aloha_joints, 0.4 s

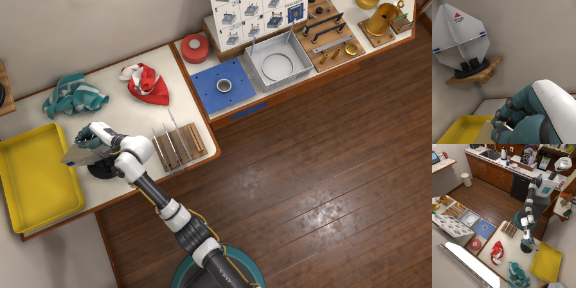R joints 59 1 65 31 -52 34, 782 -122 246, 40 77 -50, 91 -35 20, 0, tips 18 40 124, 25 53 125, 4 51 125, -12 48 119, -27 50 109. Torso joints 335. Base. Camera 291 -256 1133, 20 -19 -96, -69 -72 0
[1.023, 0.012, 1.129, 0.548, -0.916, 0.594, 0.00, 0.018, 0.040, 0.124, 0.025, 0.053, 0.125, 0.004, 0.051, 0.125, -0.012, 0.048, 0.119, -0.027, 0.050, 0.109, 0.335, 0.000, 0.000, 0.000]

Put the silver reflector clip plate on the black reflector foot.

[1.023, 0.016, 1.119, 0.564, -0.904, 0.592, 0.00, 0.018, 0.038, 0.124, 0.025, 0.056, 0.126, 0.004, 0.053, 0.125, -0.012, 0.050, 0.119, -0.027, 0.052, 0.109, 0.334, 0.000, 0.000, 0.000]
